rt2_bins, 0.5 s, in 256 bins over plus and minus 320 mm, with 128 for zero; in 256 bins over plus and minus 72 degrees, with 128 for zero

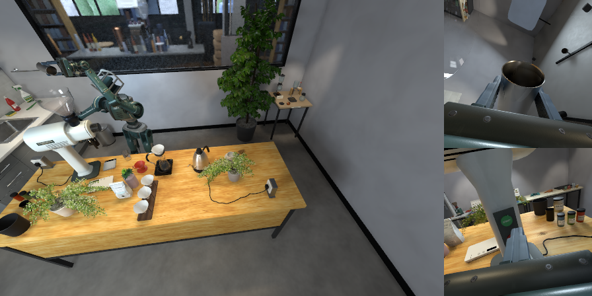R 589 -93 242, 93 35 -8, 35 -94 1, 0. L 484 109 897, 93 -32 16, -10 20 97, 57. Base. Camera 1212 1520 1274, -68 -21 -70, -29 96 0

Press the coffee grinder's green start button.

0 142 139 128 128 128 128 255 107 130 129 192 100 132 145 128 128 128
